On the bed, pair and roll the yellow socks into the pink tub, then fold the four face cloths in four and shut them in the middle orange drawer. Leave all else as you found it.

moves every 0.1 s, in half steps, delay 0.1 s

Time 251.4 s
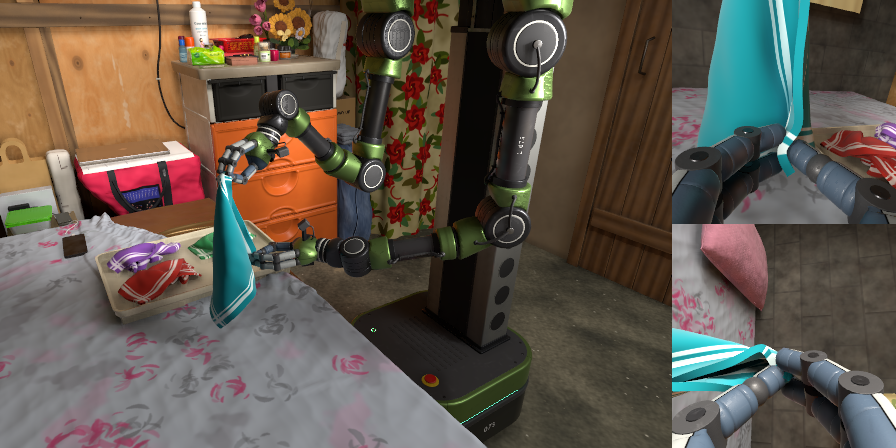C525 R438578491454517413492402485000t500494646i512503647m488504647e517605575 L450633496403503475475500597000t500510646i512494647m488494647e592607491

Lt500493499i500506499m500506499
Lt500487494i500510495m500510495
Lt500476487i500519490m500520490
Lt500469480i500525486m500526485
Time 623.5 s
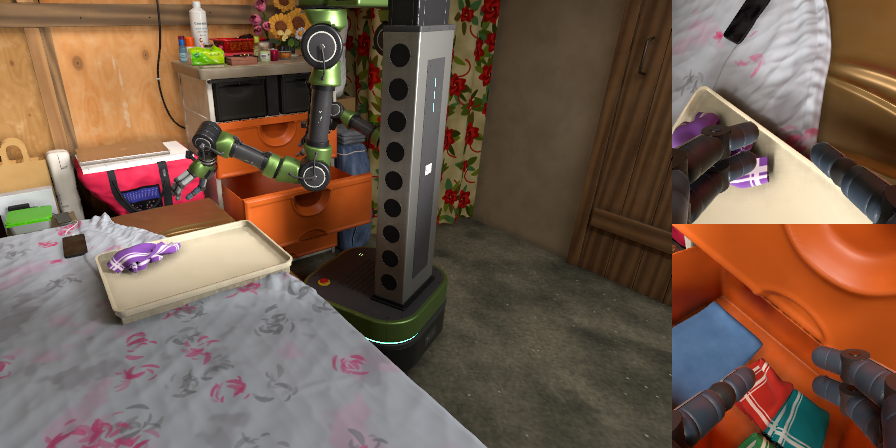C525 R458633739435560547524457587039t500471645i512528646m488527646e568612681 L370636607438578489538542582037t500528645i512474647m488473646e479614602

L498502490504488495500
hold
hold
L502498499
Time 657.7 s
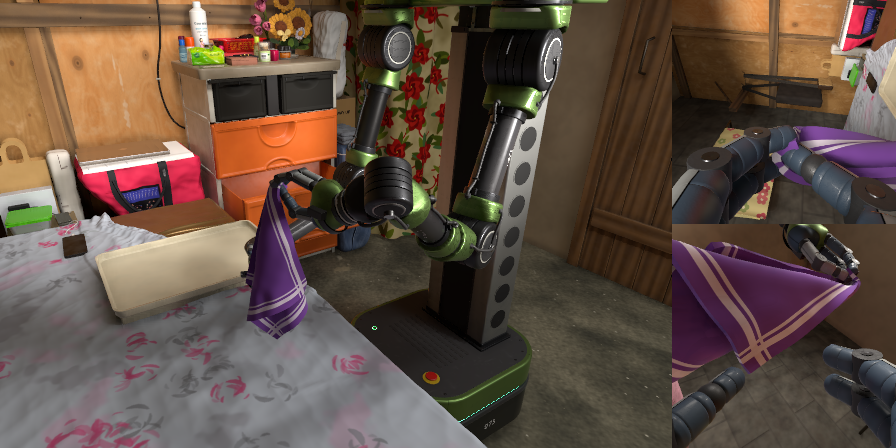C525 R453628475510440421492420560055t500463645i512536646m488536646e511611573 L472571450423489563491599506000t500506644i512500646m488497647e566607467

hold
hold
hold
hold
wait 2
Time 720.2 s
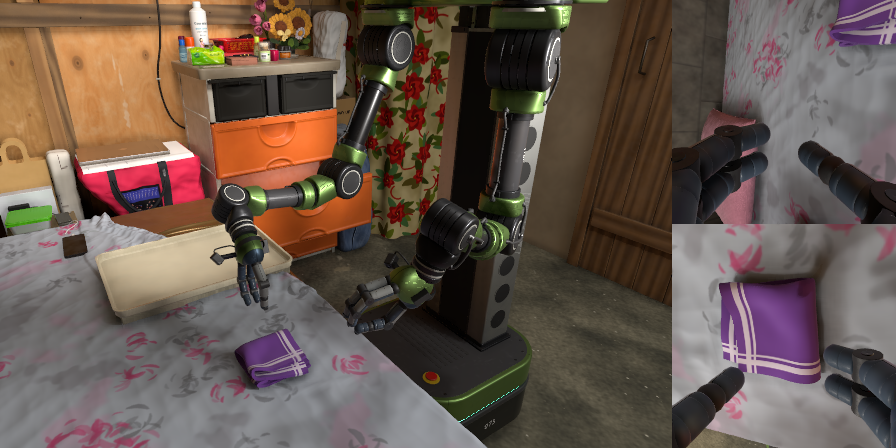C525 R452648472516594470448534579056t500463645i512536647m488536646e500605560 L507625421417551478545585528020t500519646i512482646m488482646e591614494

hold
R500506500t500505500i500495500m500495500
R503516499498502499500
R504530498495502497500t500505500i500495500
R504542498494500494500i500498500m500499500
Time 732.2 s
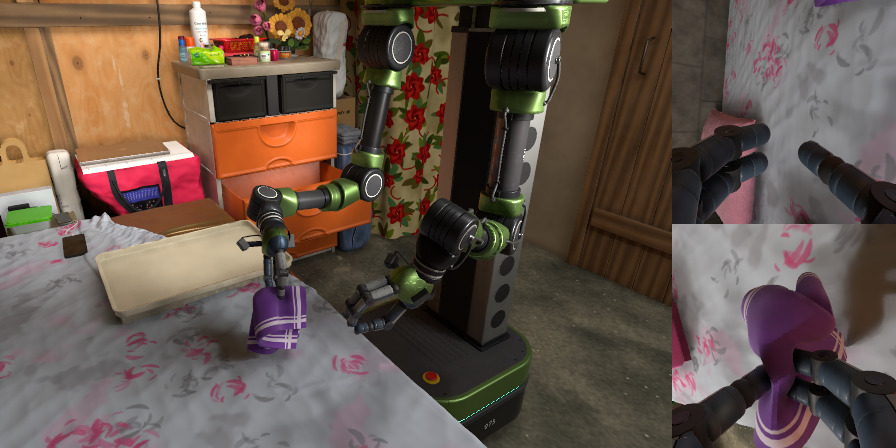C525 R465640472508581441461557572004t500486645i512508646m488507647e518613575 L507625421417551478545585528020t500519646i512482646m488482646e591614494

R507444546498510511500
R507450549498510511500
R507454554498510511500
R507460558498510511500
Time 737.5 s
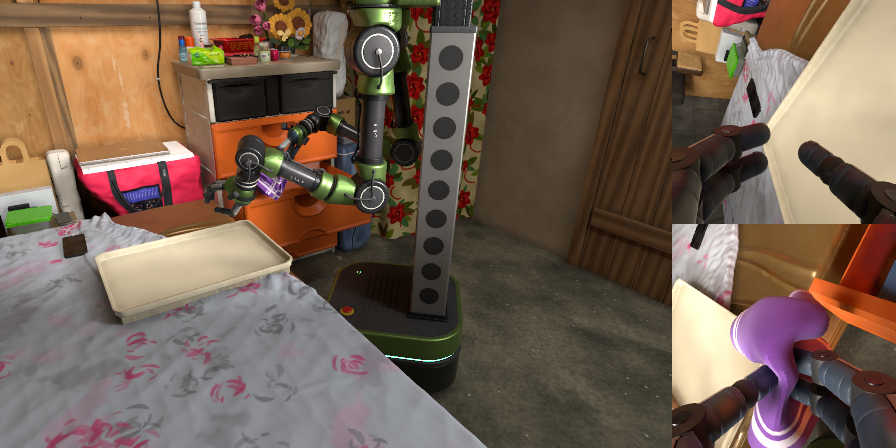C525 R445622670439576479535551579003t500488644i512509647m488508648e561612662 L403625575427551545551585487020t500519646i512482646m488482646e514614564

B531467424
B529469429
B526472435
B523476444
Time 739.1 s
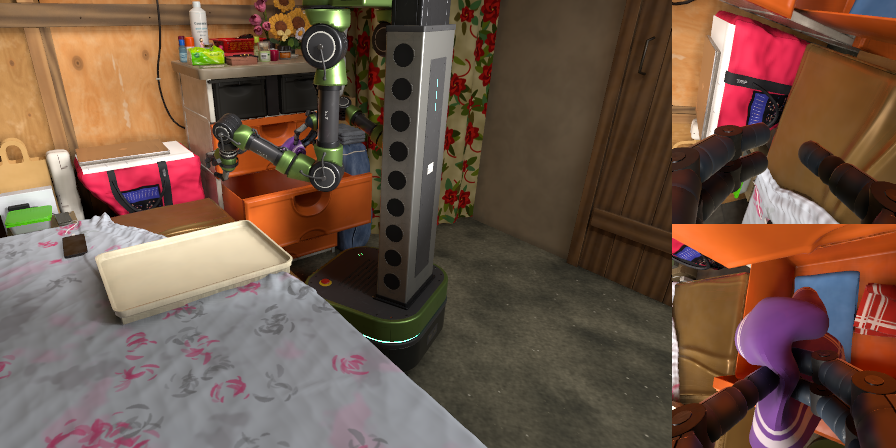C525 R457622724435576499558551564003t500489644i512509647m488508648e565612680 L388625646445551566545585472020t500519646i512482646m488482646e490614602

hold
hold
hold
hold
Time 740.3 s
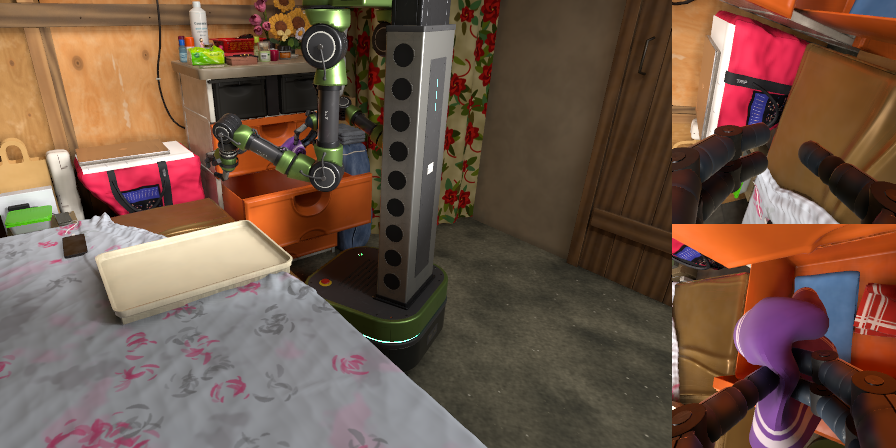C525 R457622724435576499558551564003t500489644i512509647m488508648e565612680 L388625646445551566545585472020t500519646i512482646m488482646e490614601

R491500497497500499500
R477502494494500499500
R459506488489500498500
R445510486485500495500
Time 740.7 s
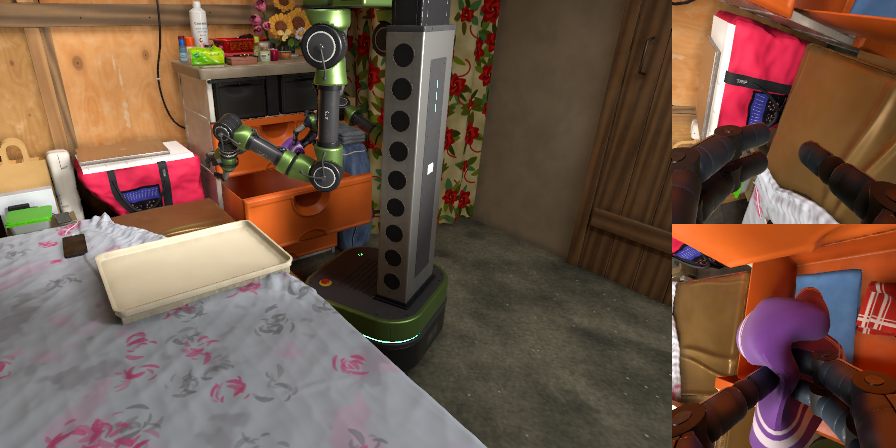C525 R454623723435576497558552563003t500489644i512509647m488508648e564612682 L388625646445551566545585472020t500519646i512482646m488482646e490614601

R436516482481498496500
R429520482480498494500
R429528479478498495500
R430532477477498494500
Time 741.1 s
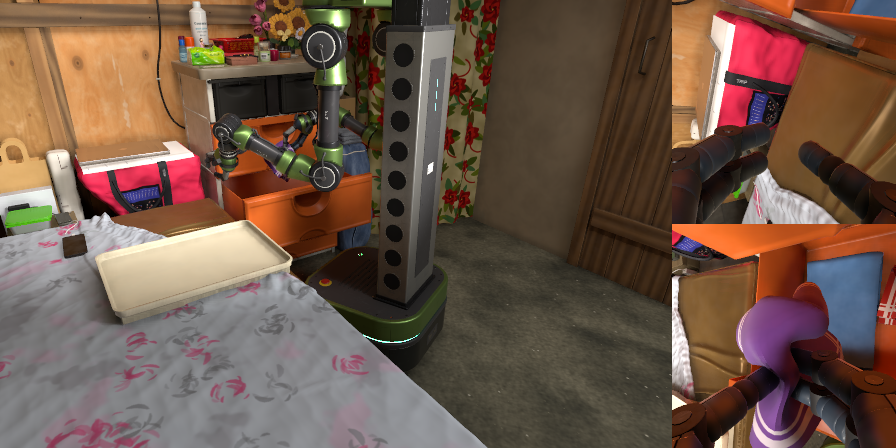C525 R443626720438578488560556557003t500488644i512509647m488508648e557614689 L388625646445551566545585472020t500519646i512482646m488482646e490614601

R435540473475498495500
R439544473475500495500
R445552471478500495500
R451556470481500496500
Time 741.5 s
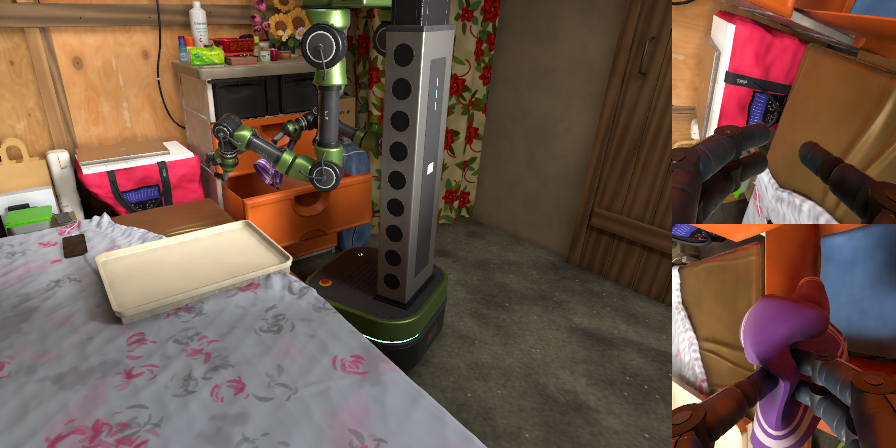C525 R433633715441577477561561550003t500488644i512509647m488508648e550614694 L388625646445551566545585472020t500519646i512482646m488482646e490614602

R457562471483500497500
R461564473486500497500
R465570475486500497500
R469572477486500497500
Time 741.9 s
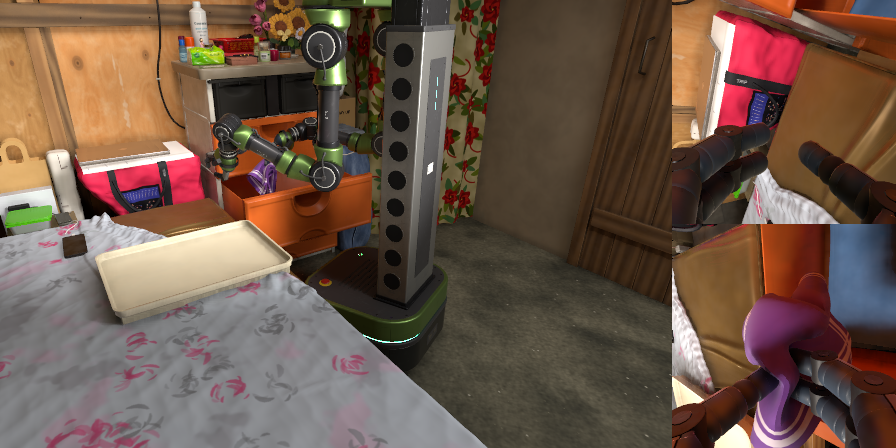C525 R426644711443577470563564545002t500488644i512509647m488508648e546614696 L388625646445551566545585472020t500519646i512482646m488482646e490614601

R474576479483500497500
R477576484483500497500
R485578488485500495500
R491580494488500496500
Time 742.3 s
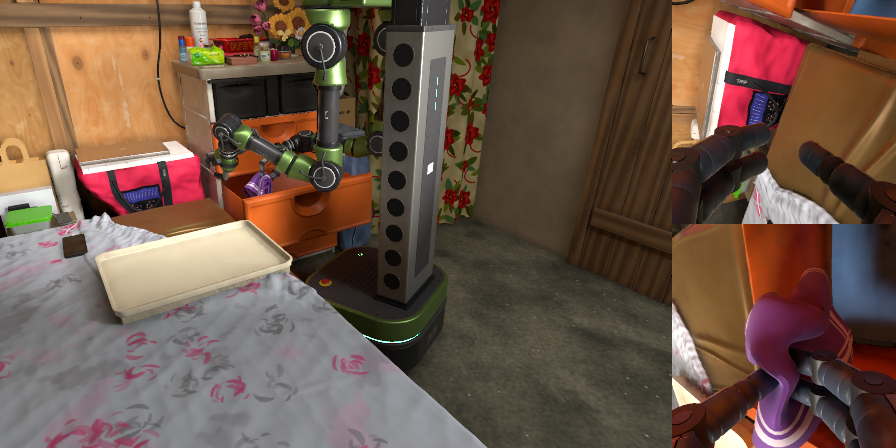C525 R422657707445575463564566539002t500488644i512509646m488508648e541614698 L388625646445551566545585472020t500519646i512482646m488482646e490614601

R496582498491502497500
R500582500491502497500
R503582501
R504582502493500497500
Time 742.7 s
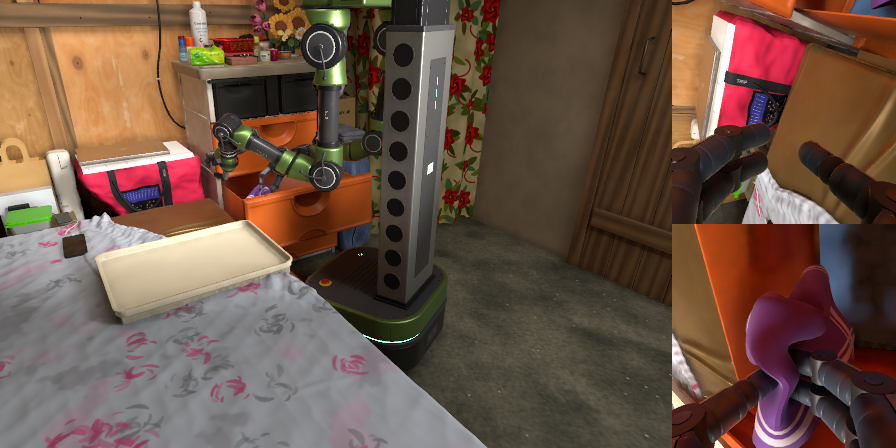C525 R421670707446574460565567535002t500488644i512508646m488508648e537613701 L388625646445551566545585472020t500519646i512482646m488482646e490614601

R506578501495500496500
R505572504495500496500
R507560503
R508548505496500498500
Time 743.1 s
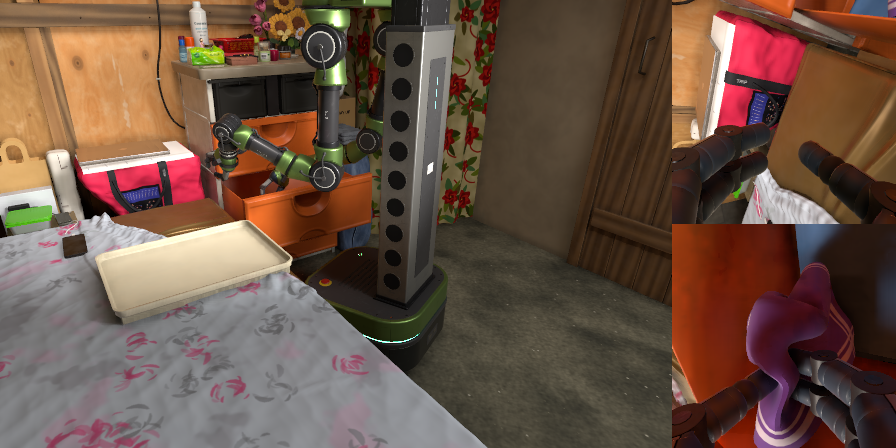C525 R422682707448574457567567534002t500488644i512508646m488508648e531612703 L388625646445551566545585472020t500519646i512482646m488482646e490614601

R509532503498500497500
R512522504499500496500
R511510502502500496500
R507504503
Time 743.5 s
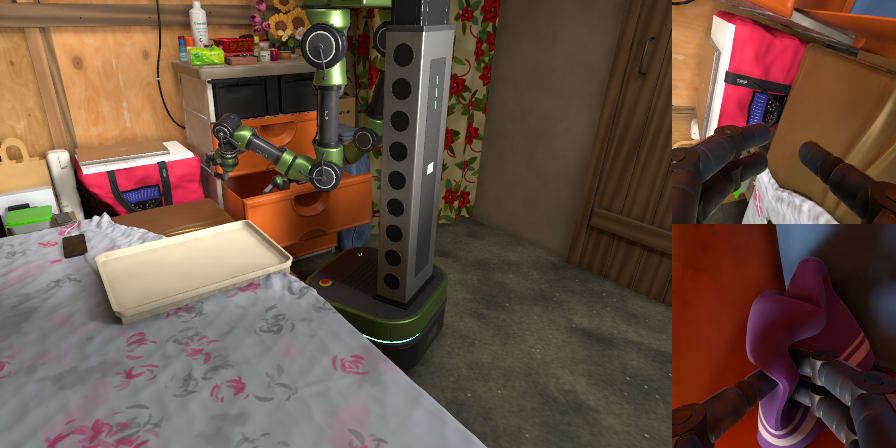C525 R423687708449575457568566533002t500488644i512508646m488508648e529612705 L388625646445551566545585472020t500519646i512482646m488482646e490614601

hold
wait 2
R512506504501500497500
R522512507503500493500
R534520511505500490500
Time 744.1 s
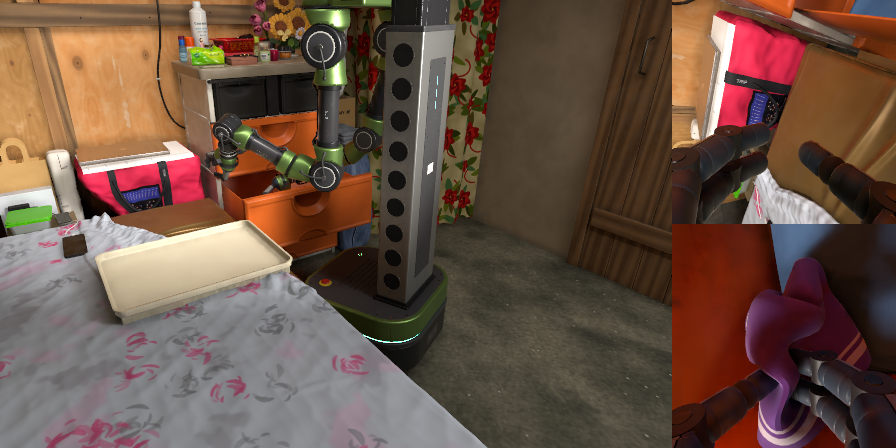C525 R424688709450576458568564534002t500489644i512508646m488508648e530612704 L388625646445551566545585472020t500519646i512482646m488482646e490614601

R538522514507498488500
R540524517507498488500
R540522517507498488500
R540520517508498487500
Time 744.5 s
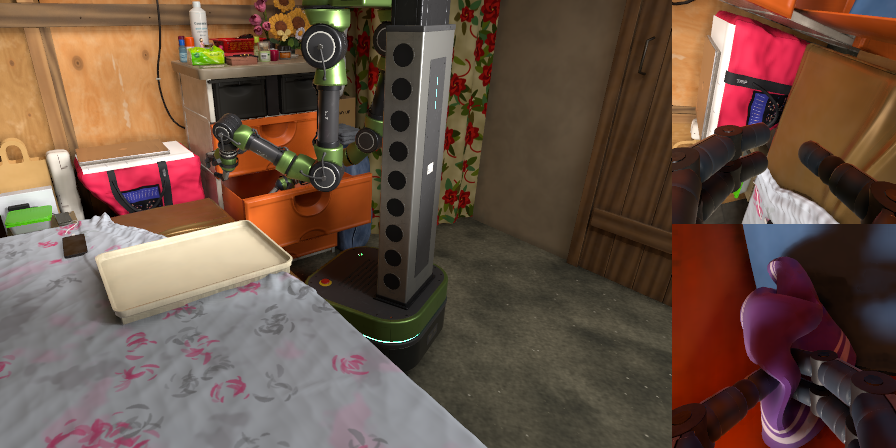C525 R430692711455580460572559537002t500489644i512509646m488508648e533613704 L388625646445551566545585472020t500519646i512482646m488482646e490614601

R543518518507498486500
R544516519509498485500
R544516519509498485500
R544514519509498485500
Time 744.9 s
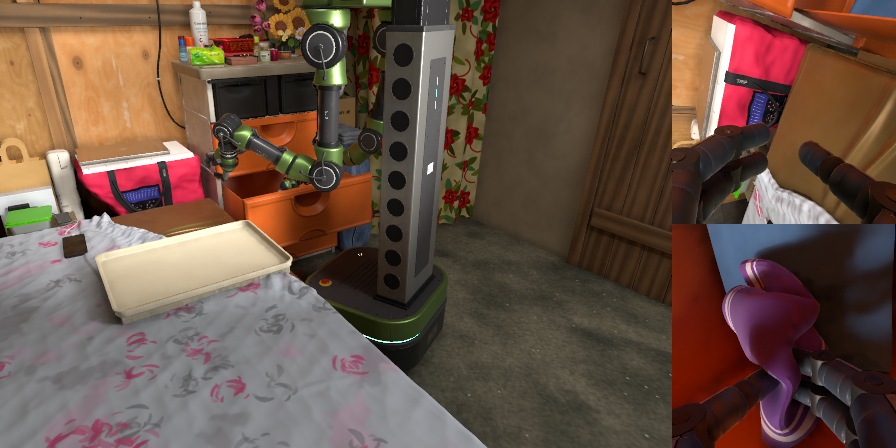C525 R437695714462585463576551541002t500489644i512509646m488508648e536613703 L388625646445551566545585472020t500519646i512482646m488482646e490614601

R544514519507498486500
R542514520508498487500
R542514520508498487500
R541514523509498485500
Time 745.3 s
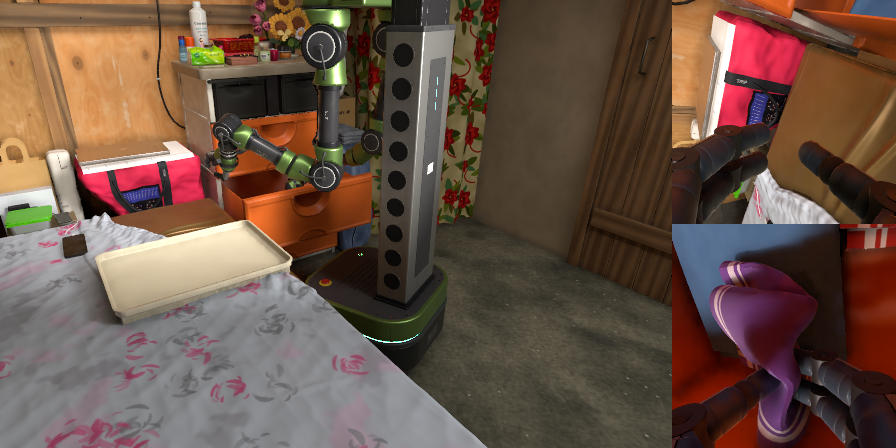C525 R444698718469589467579544544002t500489643i512509647m488508648e538614702 L388625646445551566545585472020t500519646i512482646m488482646e490614601

R541514523509498485500
R541514523511498483500
R541516523511498483500
R540516524511498483500
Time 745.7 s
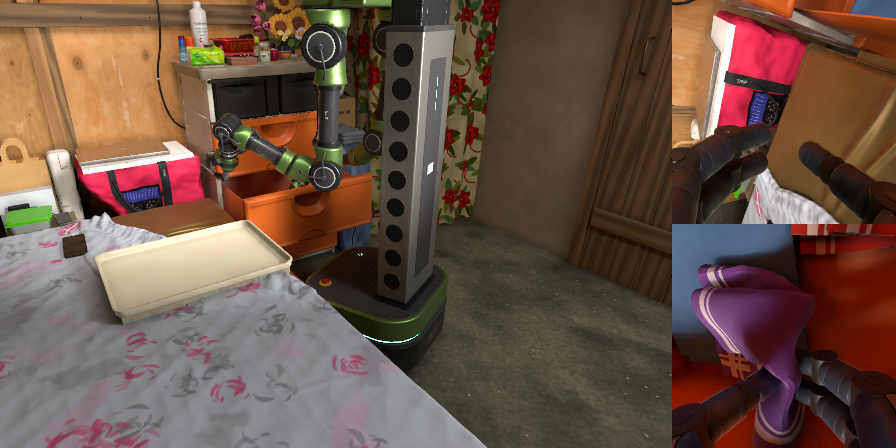C525 R451700722477593472581535547002t500490643i512509647m488508648e540614701 L388625646445551566545585472020t500519646i512482646m488482646e490614601

R540516524510498482500
R540516524510498482500
R540516524511498481500
R539518523512498482500
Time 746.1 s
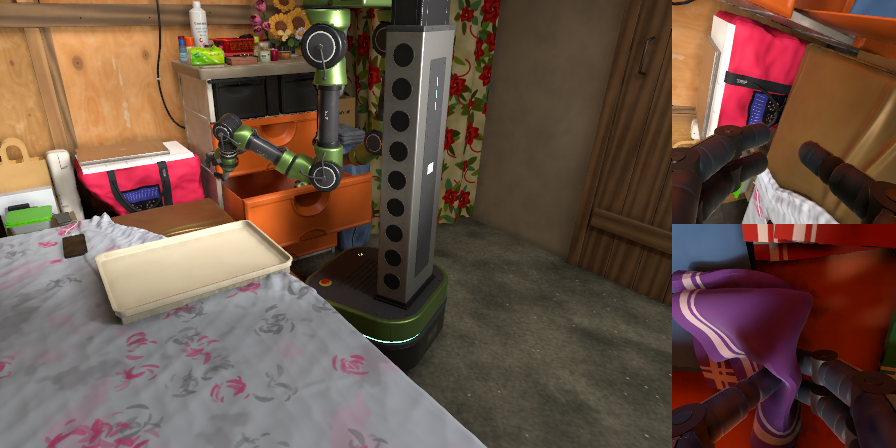C525 R457703726486596477584524549002t500490643i512509647m488508648e541614701 L388625646445551566545585472020t500519646i512482646m488482646e490614601

R539518523512498482500t500524487
R539518523512498482500
R539518523510498482500
R536518522510498482500
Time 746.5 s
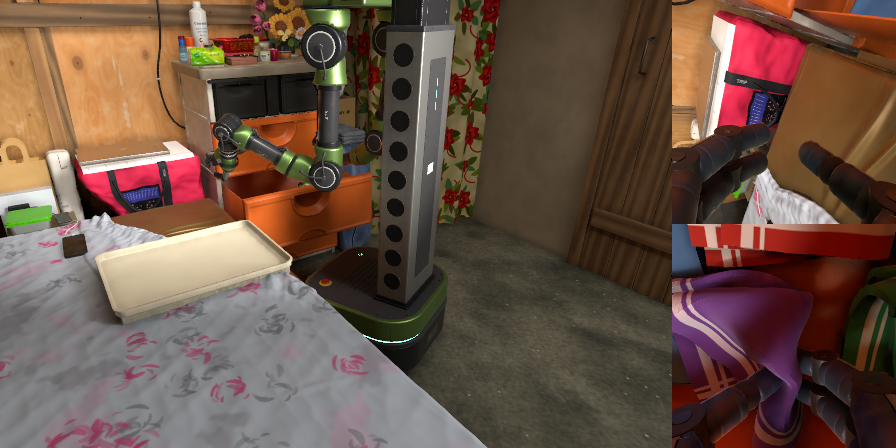C525 R463706730496599483585512552002t500490643i512510647m488508648e541614701 L388625646445551566545585472020t500519646i512482646m488482646e490614601

R535518520511498483500
R528514517510498486500
R523510514507498488500
R515506509
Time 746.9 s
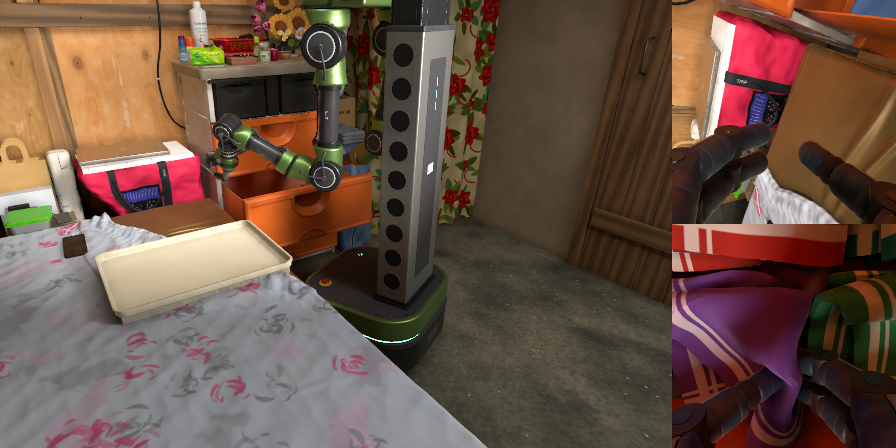C525 R469709733504599489585502553001t500490643i512510647m488508648e541614701 L388625646445551566545585472020t500519646i512482646m488482646e490614601

hold
R504502502502500499500
R500500500
hold
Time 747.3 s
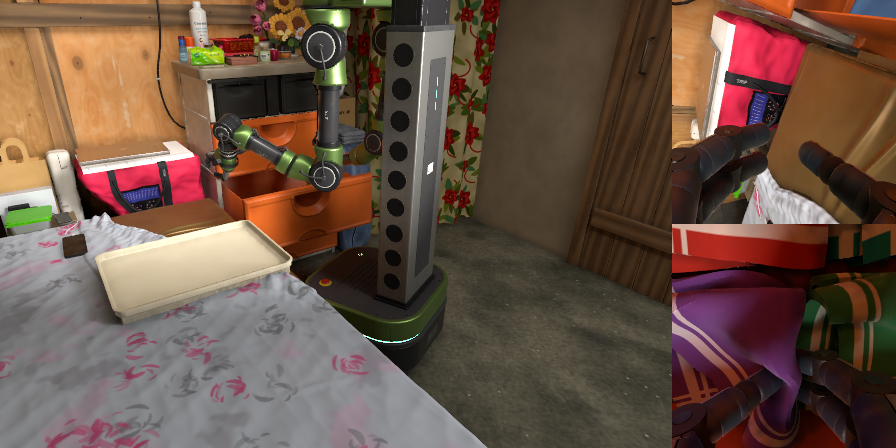C525 R470710734507599490585500553001t500491643i512510647m488508648e541614701 L388625646445551566545585472020t500519646i512482646m488482646e490614601

hold
R503498501t500520490i500482490m500479488
R507498503t500503498i500498496m500497495
R507496503499500503500t500482502i500517499m500518498
R507494503t500474503i500523500m500521499
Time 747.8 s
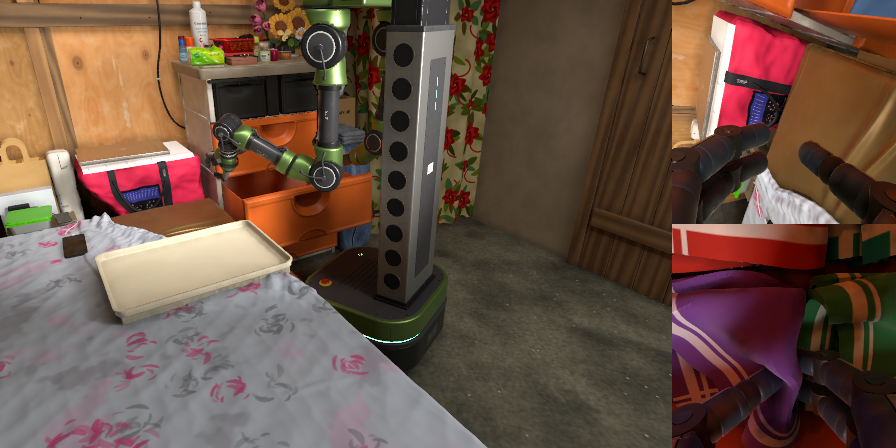C525 R471710734507599490585500553004t500490642i512512647m488511648e541614701 L388625646445551566545585472020t500519646i512482646m488482646e490614601

R504490502t500472503i500524500m500525499
R503488501498500501500t500484501i500515500m500516500
R502488499498500501500t500495500i500505500m500507500
R502488499t500501500m500501500
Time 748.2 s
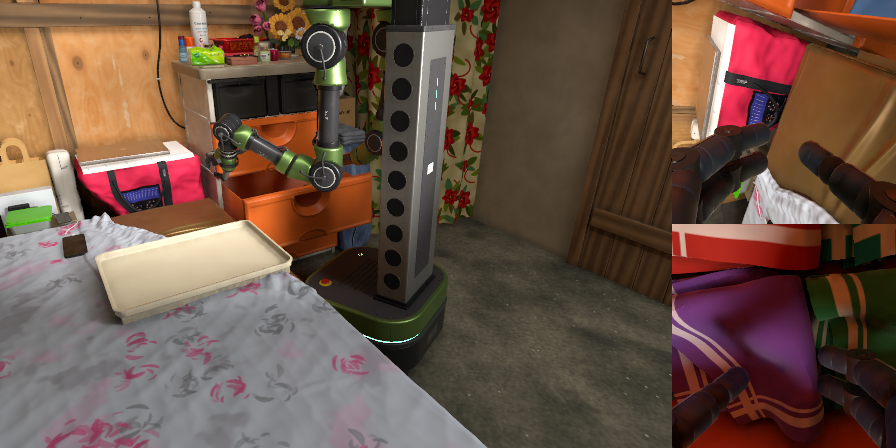C525 R471708735505599489585501553054t500463645i512535647m488534646e542614700 L388625646445551566545585472020t500519646i512482646m488482646e490614601

R502488499499500503500
R501488502
R500488500
R500488500498500501500
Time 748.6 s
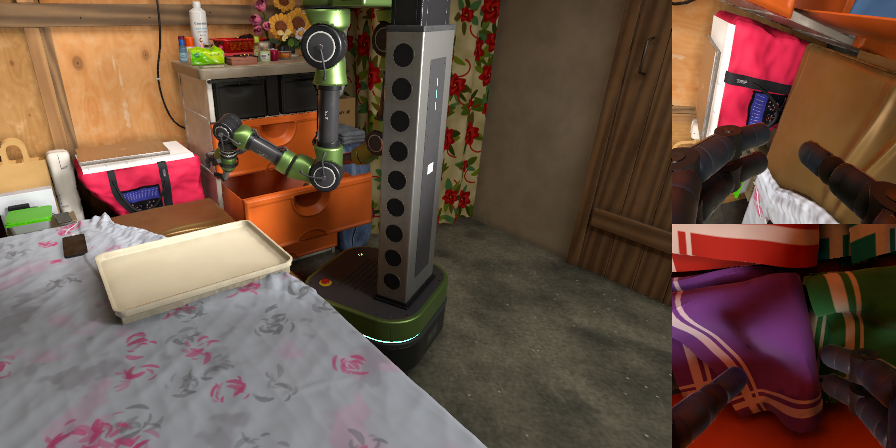C525 R471707735504599489585502553053t500465645i512534647m488535647e543614700 L388625646445551566545585472020t500519646i512482646m488482646e490614601

R500488500
R500486500498500501500
R496482501498500504500
R488476500497500507500
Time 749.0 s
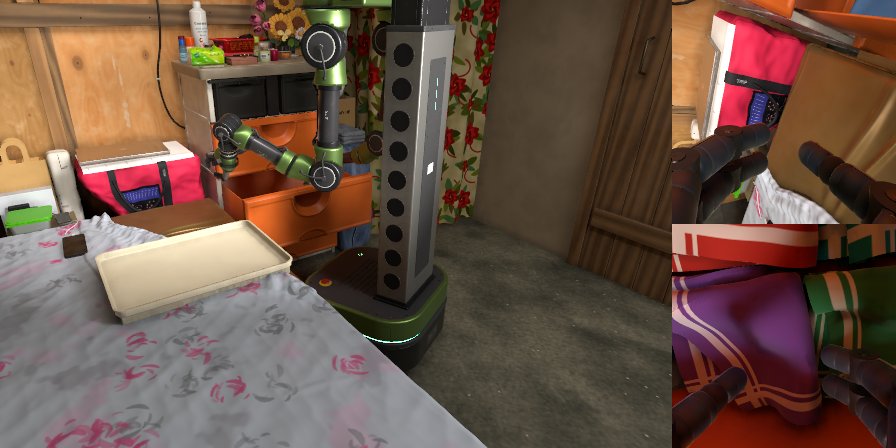C525 R471705735504599488585503553052t500465645i512534647m488535647e543614699 L388625646445551566545585472020t500519646i512482646m488482646e490614601

R480464499495502508500
R473454499495502510500
R470442498494502513500
R467436497495502515500
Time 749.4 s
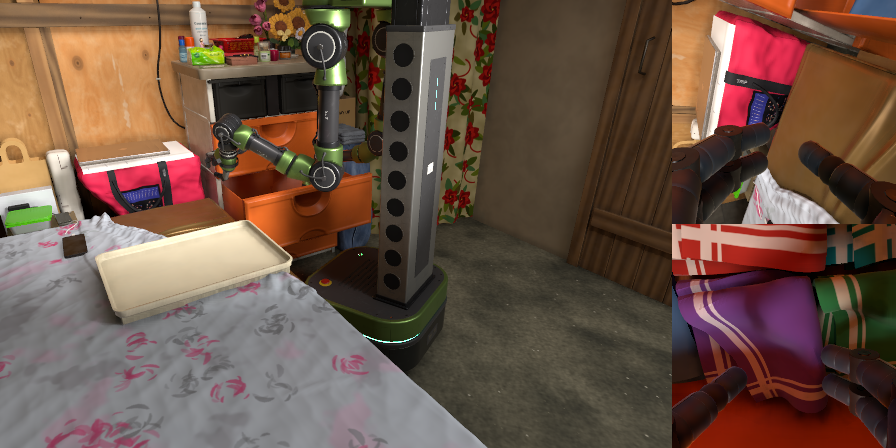C525 R468699735499599486585508553052t500465645i512534647m488535647e544614699 L388625646445551566545585472020t500519646i512482646m488482646e490614601

R469430496503500515500
R471428495510500515500
R473426496514500515500
R475426495517500515500
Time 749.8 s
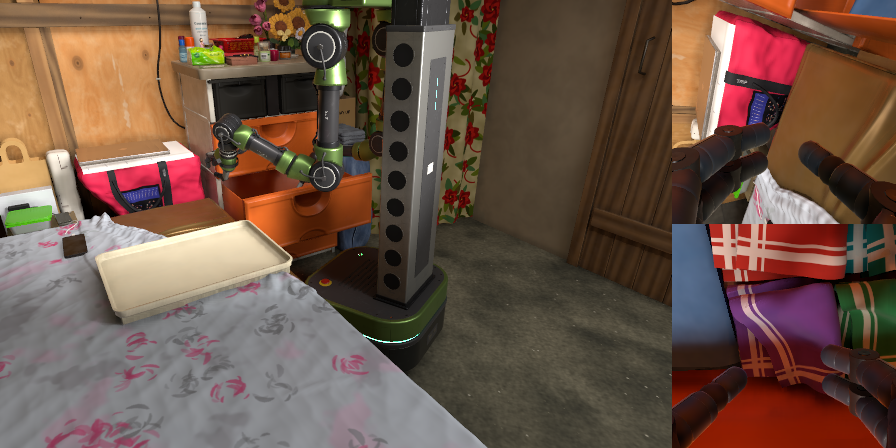C525 R462688734491599488584514553052t500465645i512534647m488535647e547614696 L388625646445551566545585472020t500519646i512482646m488482646e490614601

R478428495517500515500
R481434496514500515500
R485444495512500511500
R491456497508500509500
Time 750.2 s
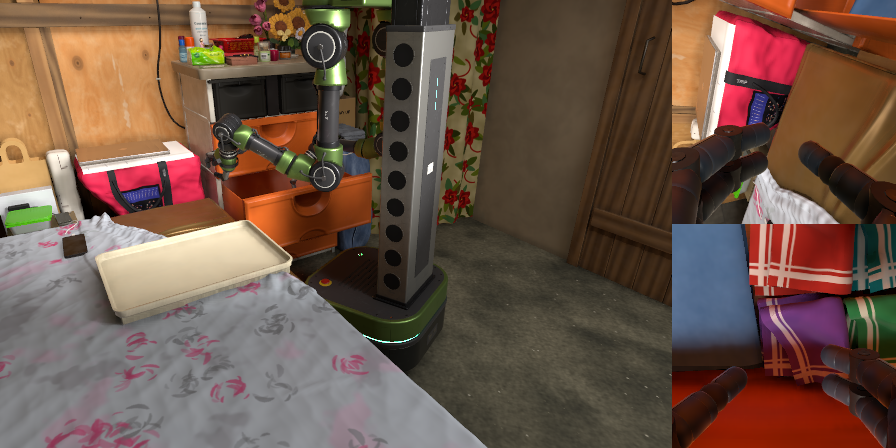C525 R458677734483598496583516554052t500465645i512534647m488535647e551614693 L388625646445551566545585472020t500519646i512482646m488482646e490614601

R495472496506500506500
hold
hold
R500498500
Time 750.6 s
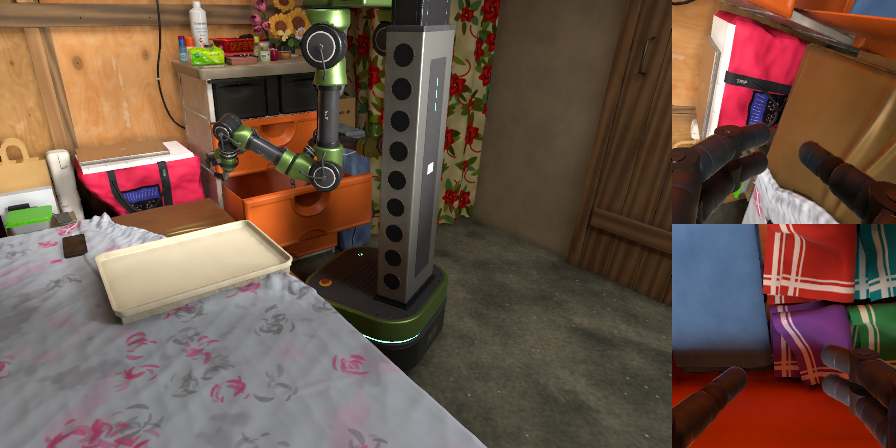C525 R457672733480598500582517554052t500465645i512534647m488535647e552614692 L388625646445551566545585472020t500519646i512482646m488482646e490614602

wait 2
R506506501496500498500t500491500i500508500m500508500
R512514500492500495500t500484500i500516500m500515500
R519526500486500490500
R523536499484500487500
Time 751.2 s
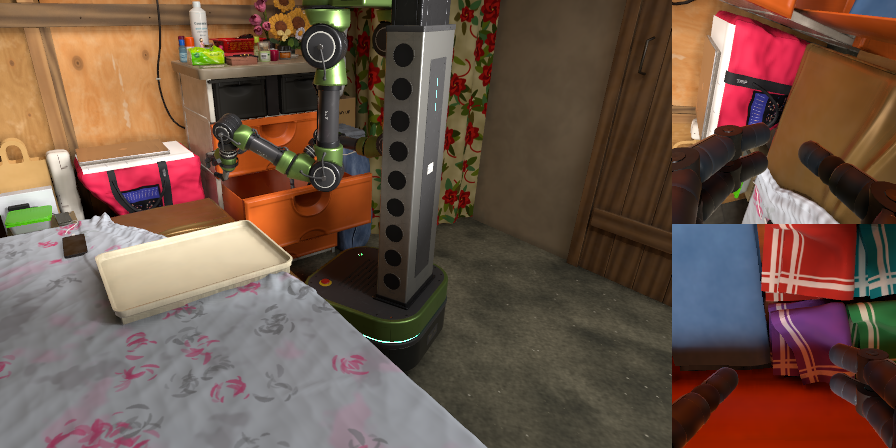C525 R459674733482598496583517554076t500452646i512546647m488546647e552614693 L388625646445551566545585472020t500519646i512482646m488482646e490614602

R528542499480500484500
R531548496476500482500m500502500
R536550496475500480500
R536550496475500480500
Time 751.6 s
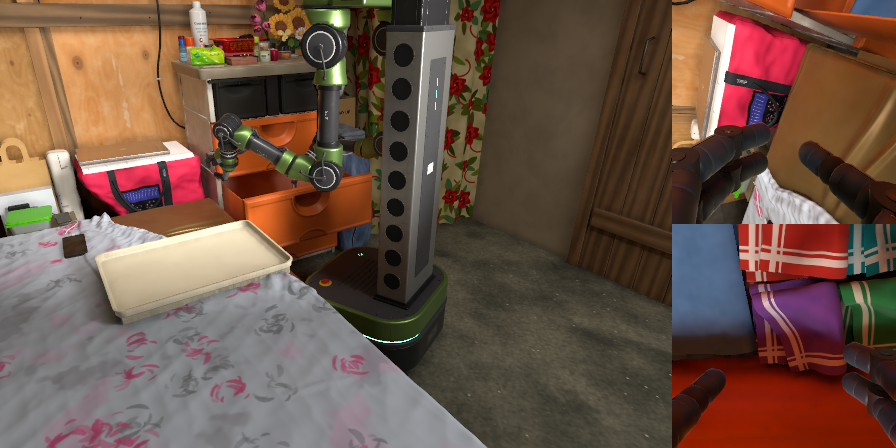C525 R463682733492598484584515552083t500449645i512550647m488550647e548614696 L388625646445551566545585472020t500519646i512482646m488482646e490614602

R537550495479500483500
R537548495481500486500
R538548492485500488500
R538546492488500489500
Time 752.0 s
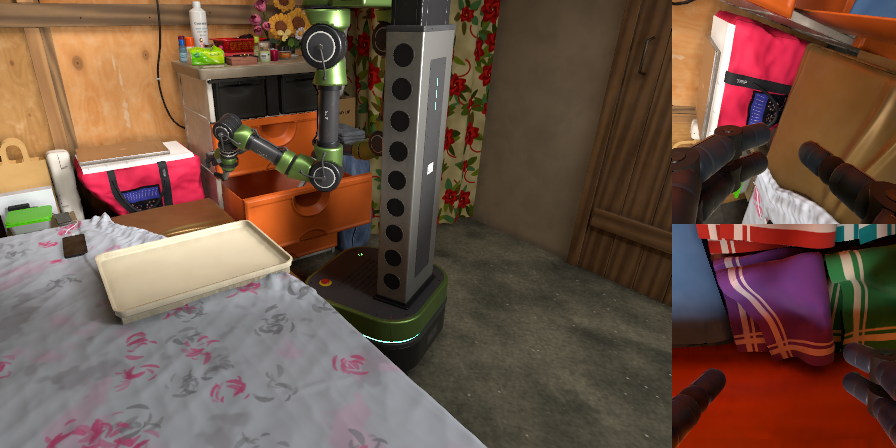C525 R470690732500596473585514550084t500449645i512550647m488550647e545614698 L388625646445551566545585472020t500519646i512482646m488482646e490614601

R535544491489498490500
R535542491490498492500
R531536492491500494500
R524528494494500494500
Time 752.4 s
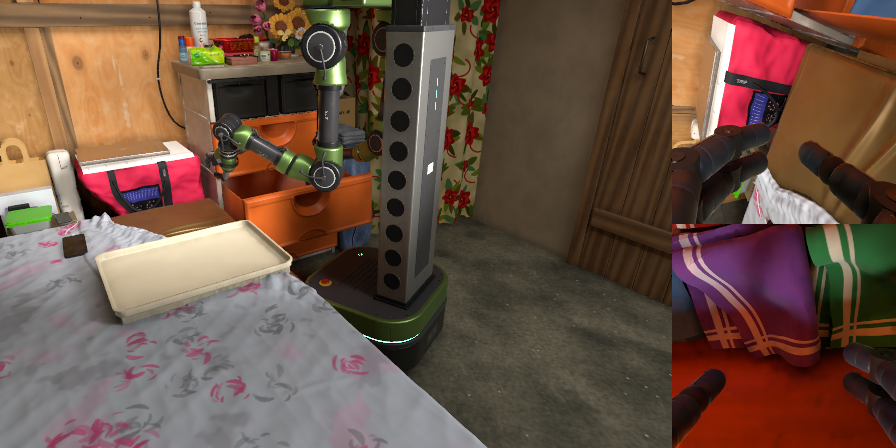C525 R475697730505594467586512550084t500449645i512550647m488550647e544614700 L388625646445551566545585472020t500519646i512482646m488482646e490614601

hold
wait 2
R502500499
hold
hold
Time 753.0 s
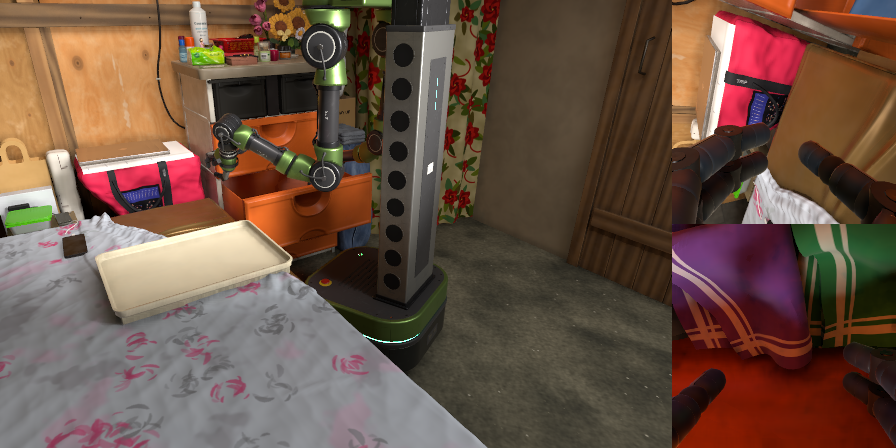C525 R477699730507594466586512550084t500449645i512550647m488550647e543614700 L388625646445551566545585472020t500519646i512482646m488482646e490614601

hold
R502504499
R502508499
R502516496
R500520493
R499524491
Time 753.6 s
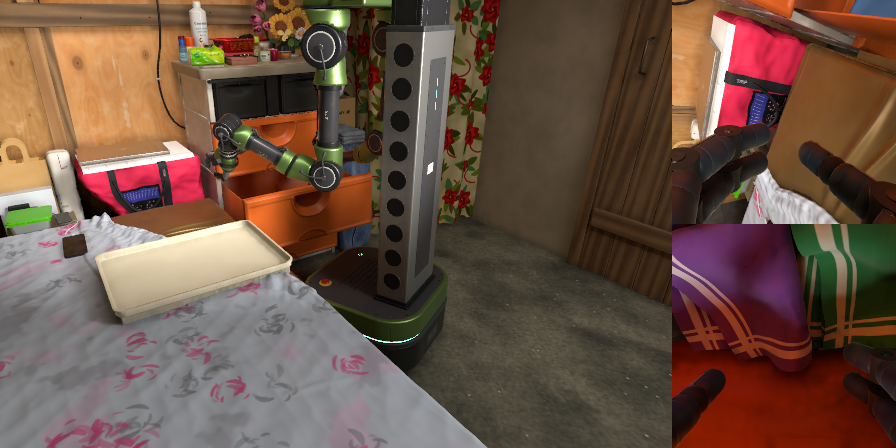C525 R477701729507594466586512550084t500449645i512550647m488550647e543614701 L388625646445551566545585472020t500519646i512482646m488482646e490614601

R497526488500500500500
R494528487
R490528485
R486524485
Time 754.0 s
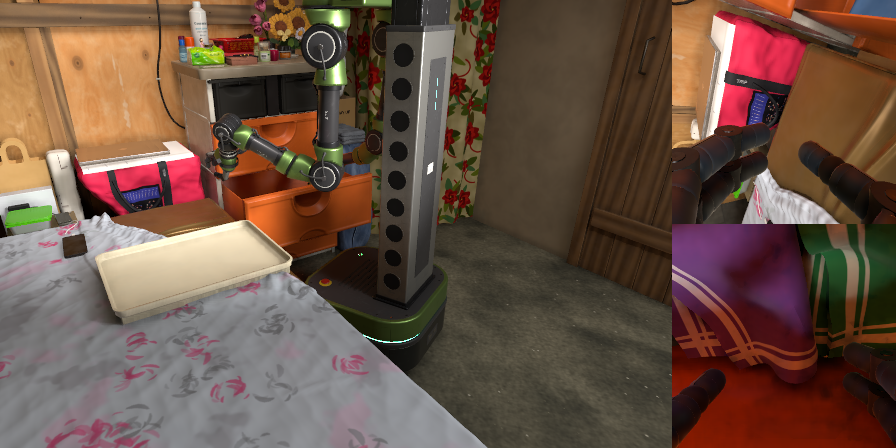C525 R477705728507594466586512550084t500449645i512550647m488550647e541614702 L388625646445551566545585472020t500519646i512482646m488482646e490614601

R482520483
R477514484
R475508483
R475506483
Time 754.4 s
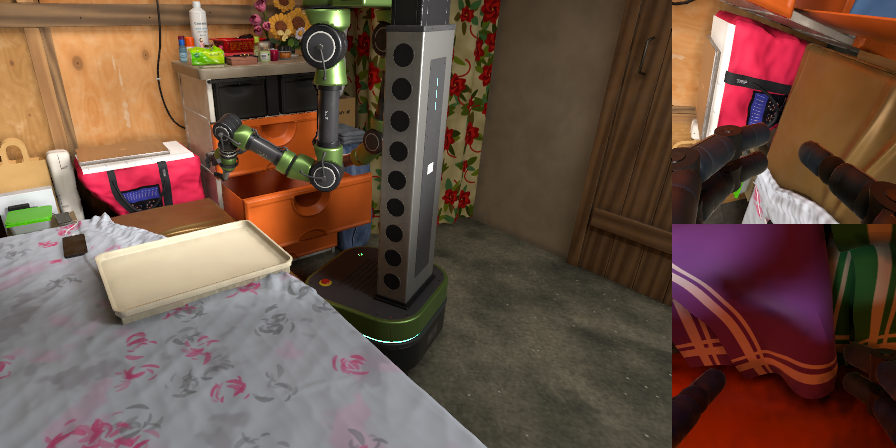C525 R473709725507594466586511550084t500449645i512550647m488550647e539614703 L388625646445551566545585472020t500519646i512482646m488482646e490614601

R474504481
R472502483
R472500483
R472500483
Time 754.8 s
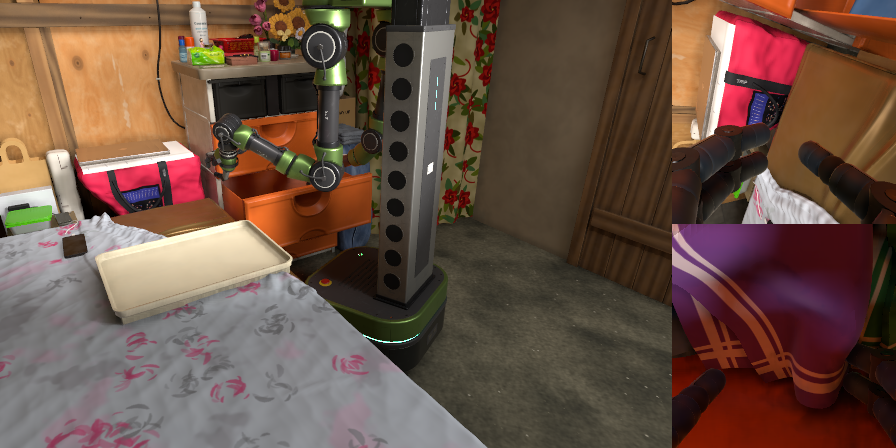C525 R469709722507594466586511550084t500449645i512550647m488550647e537613704 L388625646445551566545585472020t500519646i512482646m488482646e490614601

R474500481
R474500481
R472498483
R473494484
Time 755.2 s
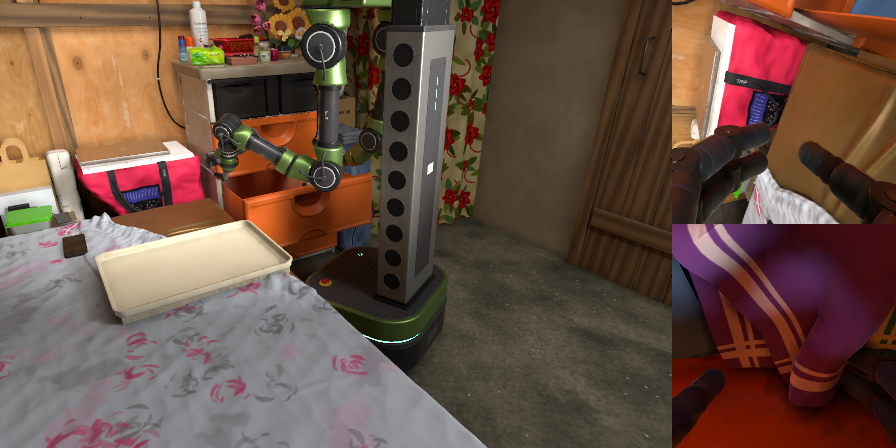C525 R465710719507594466586511550084t500449645i512550647m488550647e535613705 L388625646445551566545585472020t500519646i512482646m488482646e490614601

R477488486
R482480490
R488474496
R492470498
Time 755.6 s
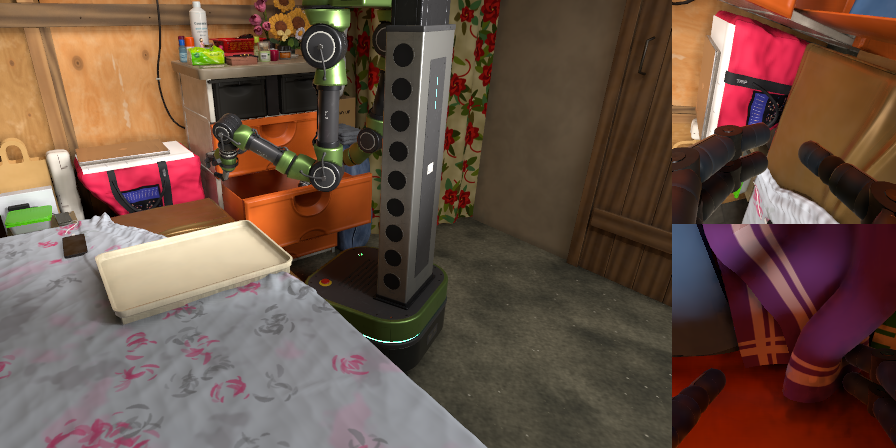C525 R461708717507594466586511550084t500449645i512550647m488550647e534613704 L388625646445551566545585472020t500519646i512482646m488482646e490614601

R494468502
R495468503
R497470502
R499474503
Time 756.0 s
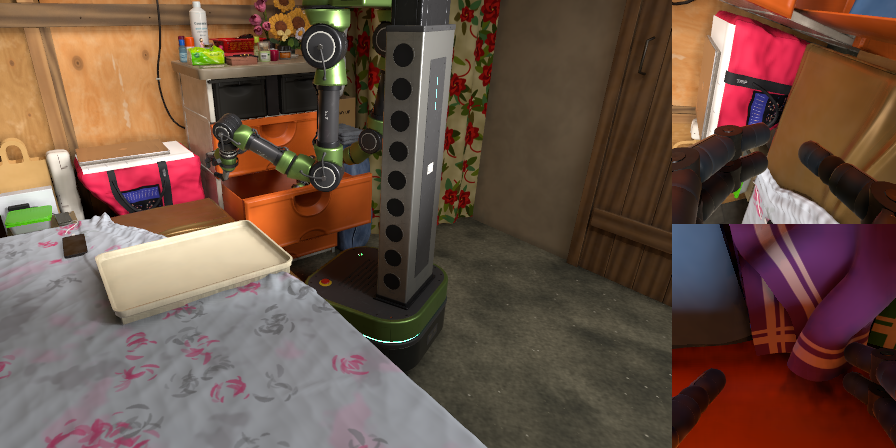C525 R460703717507594466586512550084t500449645i512550647m488550647e536613703 L388625646445551566545585472020t500519646i512482646m488482646e490614601

R498480501
hold
R500494500
hold
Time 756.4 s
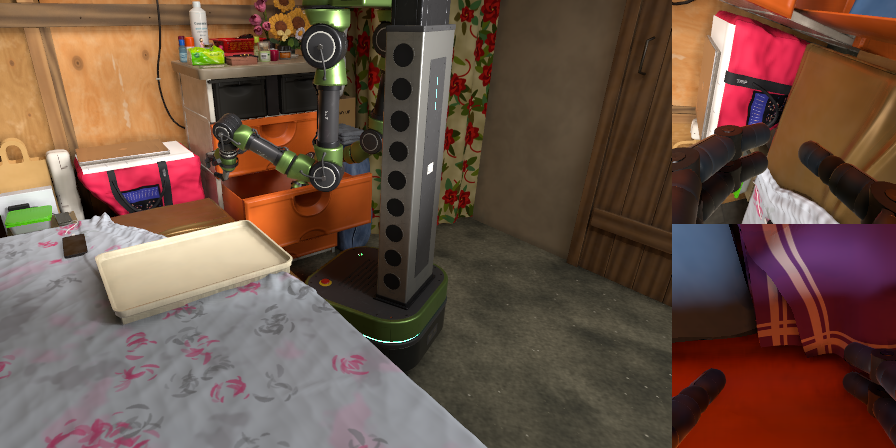C525 R459700718507594466586512550084t500449645i512550647m488550647e536613703 L388625646445551566545585472020t500519646i512482646m488482646e490614601

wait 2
R501500502502500499500t500504500i500496500m500496500
Rt500512500i500489500m500488500
R501502502505498497500t500512500i500489500
R501502502505498497500t500512500i500488500m500488500
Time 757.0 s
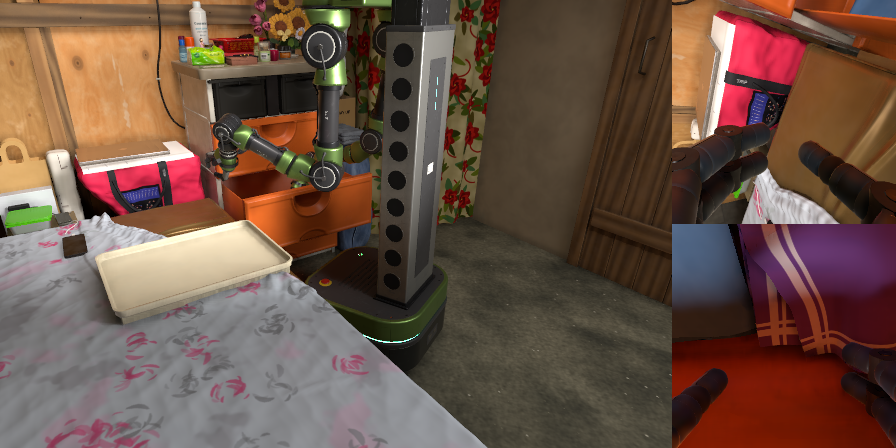C525 R459700718508594467586511550072t500455646i512545647m488544647e536613703 L388625646445551566545585472020t500519646i512482646m488482646e490614601

R502504503507498496500t500512500i500488500m500488500
R502504503508498495500t500512500i500488500m500488500
R502506503508498495500t500512500i500488500m500488500
R502506503508496495500t500510500i500488500m500489500
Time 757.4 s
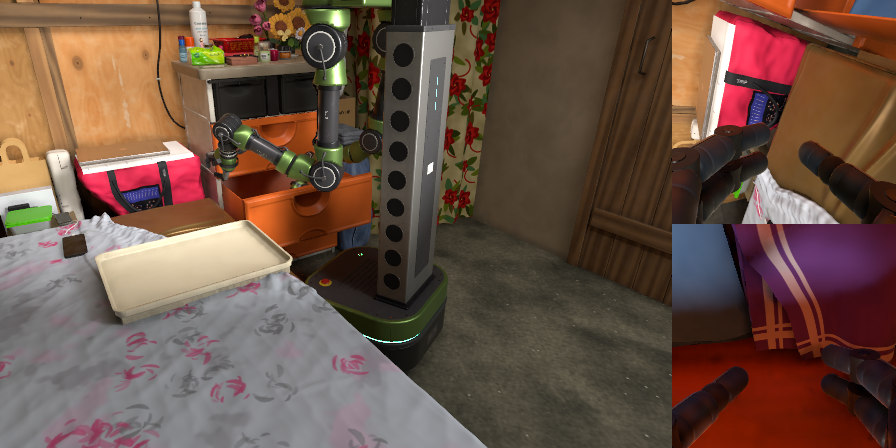C525 R460701718510595471586507551044t500469646i512531647m488530647e536613703 L388625646445551566545585472020t500519646i512482646m488482646e490614601

R503506505507496493500t500507498i500494498m500494498
R503506505507498493500t500503500i500497500m500497500
R503506505508498495500t500506499i500495499m500495499
R502504503508498495500t500513496i500489498m500489498
